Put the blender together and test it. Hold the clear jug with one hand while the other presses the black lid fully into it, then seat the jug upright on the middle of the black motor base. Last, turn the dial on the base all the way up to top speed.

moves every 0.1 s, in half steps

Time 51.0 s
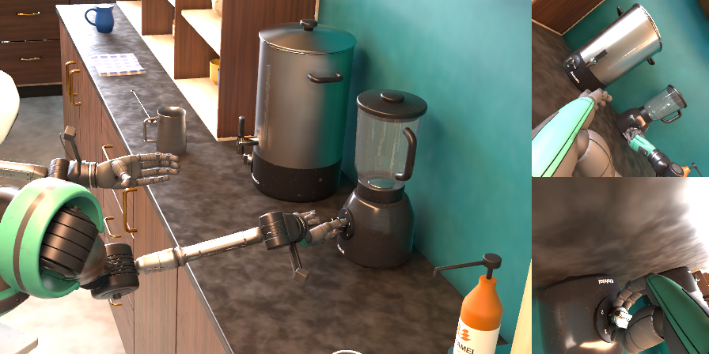C526 R555732674587489548473571565025t514530624i524569624m506571625r490543556l478542551e439733619 L452715692582493444444500417096t515536606i521371607m504370608r487370605l470376585e318708680

hold
hold
R502498501
hold
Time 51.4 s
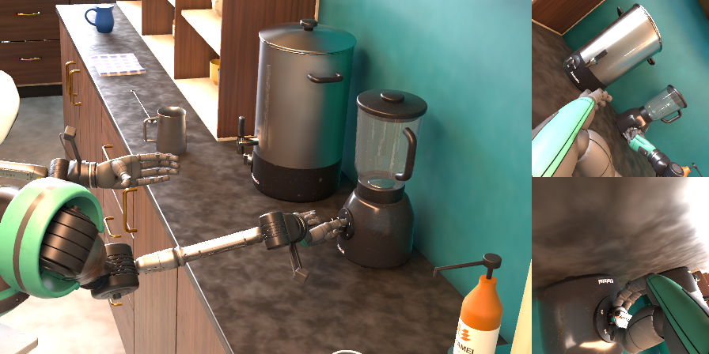C526 R555732674587489548473571565025t514530624i524569624m507571625r490543556l478542551e439733619 L452715692582493444444500417096t515536606i521371607m504370608r487370605l470376585e318708680

hold
hold
hold
hold
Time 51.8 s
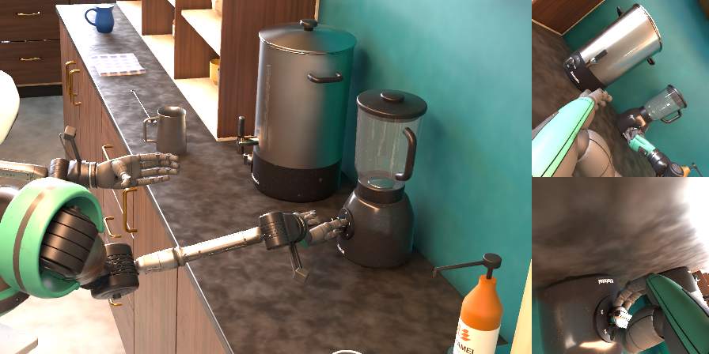C526 R555732674587489548473571565025t514530624i524569624m507571625r490543556l478542551e439733619 L452715692582493444444500417096t515536606i521371607m504370608r487370605l470376585e318708680

hold
hold
hold
hold
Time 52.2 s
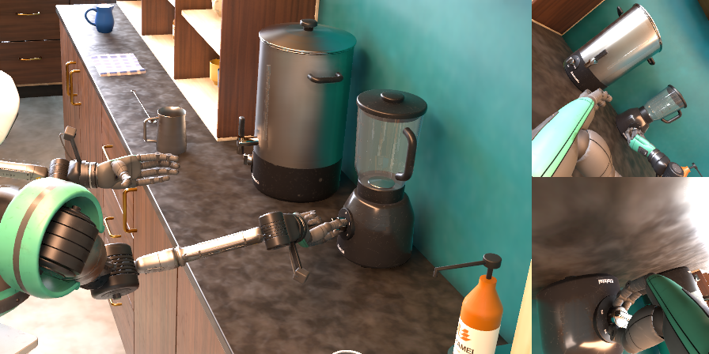C526 R555732674587489548473571565025t514530624i524569624m507571625r490543556l478542551e439733619 L452715692582493444444500417096t515536606i521371607m504370608r487370605l470376585e318708680

hold
hold
Rt509523492
hold
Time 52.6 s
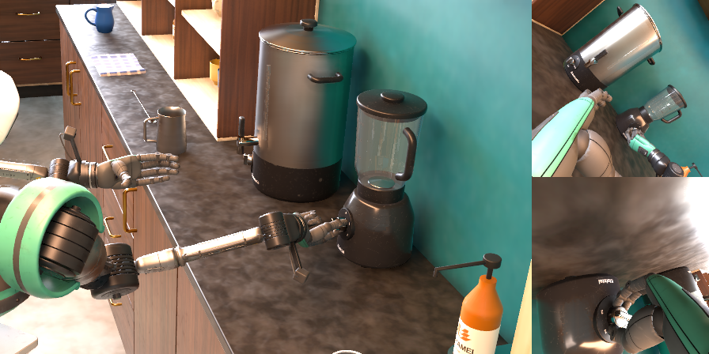C526 R555732674587489548473571565025t514530624i524569624m507571625r490543556l478542551e439733619 L452715692582493444444500417096t515536606i521371607m504370608r487370605l470376585e318708680

hold
hold
hold
hold
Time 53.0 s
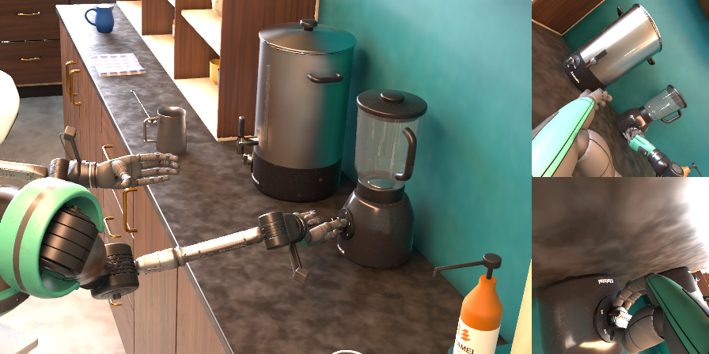C526 R555732674587489548473571565025t515530624i524569624m507570625r490543556l478542551e439733619 L452715692582493444444500417096t515536606i521371607m504370608r487370605l470376585e318708680

hold
hold
hold
hold
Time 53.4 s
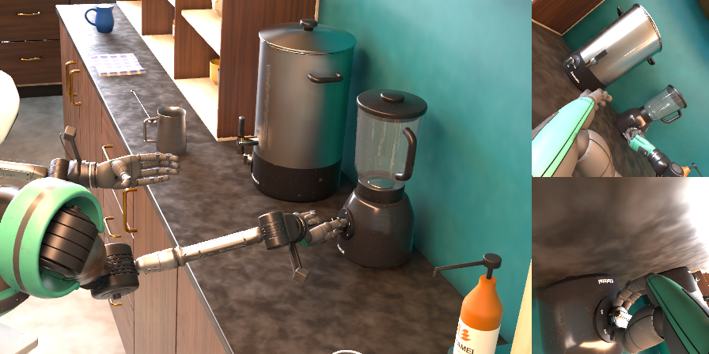C526 R555732674587489548473571565025t515530624i524569624m507570625r490543556l478542551e439733619 L452715692582493444444500417096t515536606i521371607m504370608r487370605l470376585e318708680

hold
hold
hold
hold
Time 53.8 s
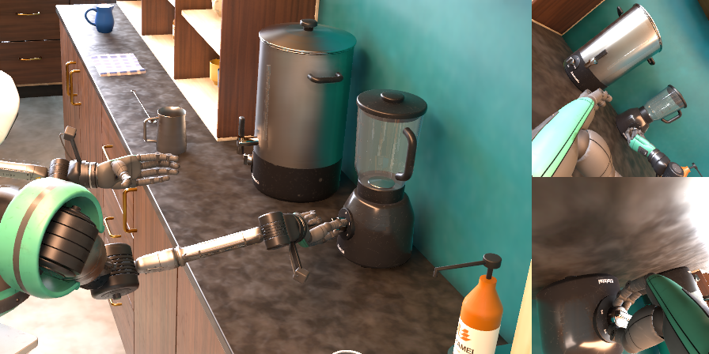C526 R555732674587489548473571565025t515530624i524569624m507570625r490543556l478542551e439733619 L452715692582493444444500417096t515536606i521371607m504370608r487370605l470376585e318708680

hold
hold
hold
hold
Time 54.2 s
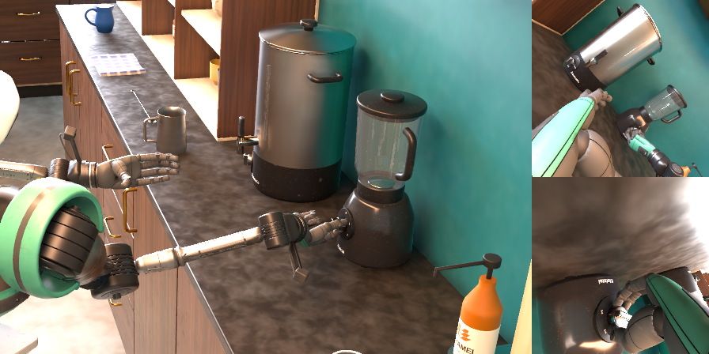C526 R555732674587489548473571565025t515530624i524569624m507570625r490543556l478542551e439733619 L452715692582493444444500417096t515536606i521371607m504370608r487370605l470376585e318708680

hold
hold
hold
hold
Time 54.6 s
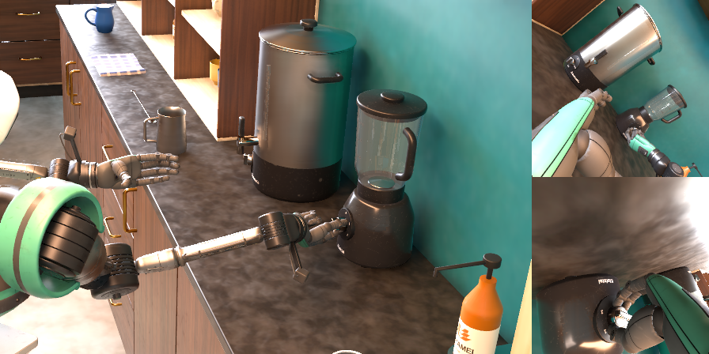C526 R555732674587489548473571565025t515530624i524569624m507570625r490543556l478542551e439733619 L452715692582493444444500417096t515536606i521371607m504370608r487370605l470376585e318708680

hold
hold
Rt510523491m499486495
hold
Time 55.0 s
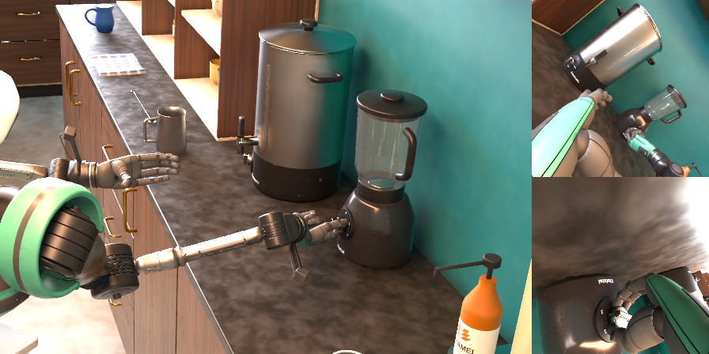C526 R555732674587489548473571565025t515530624i524569624m507570625r490543556l478542551e439733619 L452715692582493444444500417096t515536606i521371607m504370608r487370605l470376585e318708680

hold
hold
Rt501520493
hold
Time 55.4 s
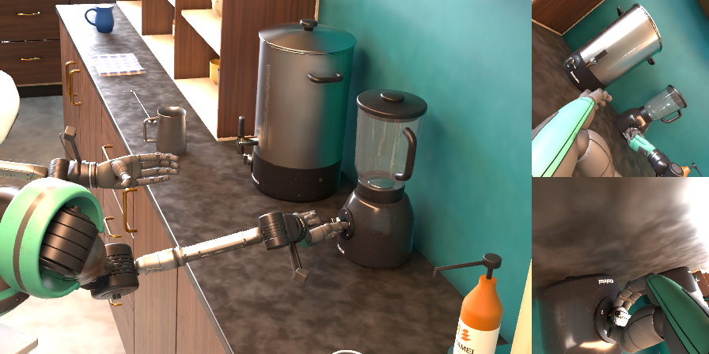C526 R555732674587489548473571565023t521531623i523568624m506570625r490543556l478542551e439733619 L452715692582493444444500417096t515536606i521371607m504370608r487370605l470376585e318708680

hold
Rt500520493
hold
hold
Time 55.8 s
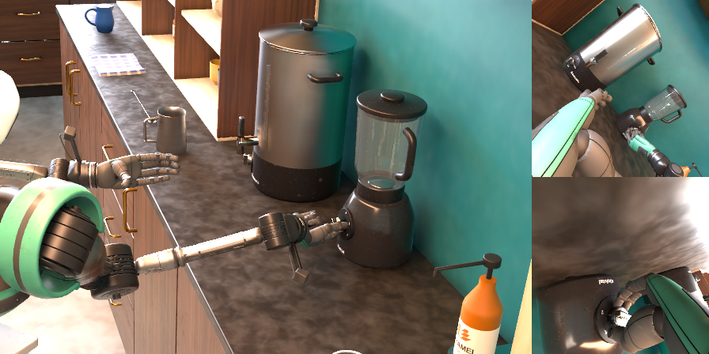C526 R555732674587489548473571566023t520531623i523568624m506570625r490543556l478542551e439733619 L452715692582493444444500417096t515536606i521371607m504370608r487370605l470376585e318708680

Rt499520493
hold
Rt498520493
hold
